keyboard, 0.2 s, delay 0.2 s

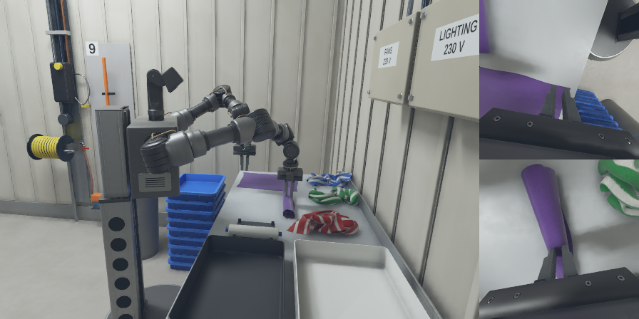R 234 503 1318, 0 100 0, 99 0 -15, 13. L 32 436 1506, 0 100 0, -99 0 15, 13. Base. Camera 558, 0 25 97, 100 -1 0

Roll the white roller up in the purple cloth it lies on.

R> d9 f1 s1 x1
